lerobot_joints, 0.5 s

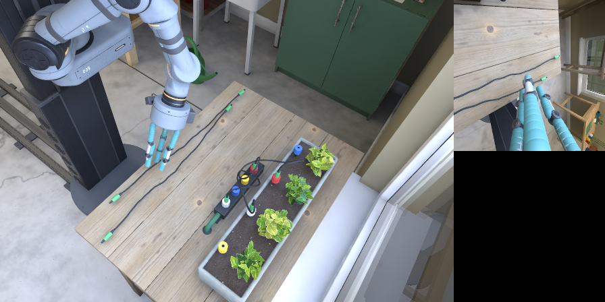R joints 46 -82 49 117 -53 47 30, 444 -67 109, 3 -50 -86, 51 -73 44, 32. Torso joints 840. Base. Camera 907 -414 973, -31 48 -82, 80 60 5
{"j1.pos": 46.3, "j2.pos": -82.5, "j3.pos": 48.6, "j4.pos": 116.7, "j5.pos": -53.3, "j6.pos": 46.6, "j7.pos": 30.3, "grip.pos": 25, "t1.pos": 839.8, "forward.pos": 0.0, "left.pos": 0.0, "turn_left.pos": 0.0}

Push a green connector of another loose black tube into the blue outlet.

{"j1.pos": 41.3, "j2.pos": -82.1, "j3.pos": 67.5, "j4.pos": 118.2, "j5.pos": -64.3, "j6.pos": 51.9, "j7.pos": 24.7, "grip.pos": 25, "t1.pos": 839.9, "forward.pos": 0.0, "left.pos": -0.1, "turn_left.pos": 0.0}
